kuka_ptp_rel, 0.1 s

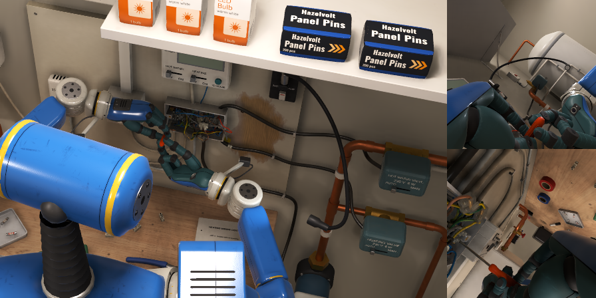R joints 18 29 -16 90 129 -51 102, 595 -84 308, 31 61 73, 13 73 -67, 0, tips 15 39 124, 16 58 126, 7 45 63. L joints 56 25 -36 67 122 -60 -77, 616 -78 315, 6 -68 -73, 13 73 -67, 0, tips 16 -38 123, 16 -56 125, 6 -45 63. Torso joints 751. Camera -590 -215 1515, 70 0 -71, 6 -100 6

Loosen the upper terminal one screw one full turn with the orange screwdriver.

R: PTP_REL {A1 0.11, A2 0.43, A3 -0.23, A4 0.30, A5 -0.53, A6 0.21, A7 0.53}
R: GRIP(0.5)
L: PTP_REL {A1 -0.44, A2 -0.29, A3 0.56, A4 -0.24, A5 0.53, A6 -0.18, A7 -0.47}
L: GRIP(0.1)
